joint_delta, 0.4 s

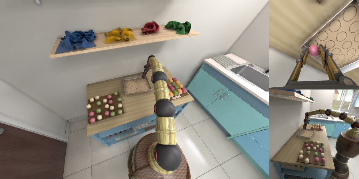R joints 19 66 7 35 13 66 -67, 876 -221 930, 16 17 -97, -69 72 1, 42. Torso joints 256. Base. Camera 55 165 1742, 61 -19 -77, -29 -96 0

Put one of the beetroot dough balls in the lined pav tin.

R500524507492503477494499 B500500500
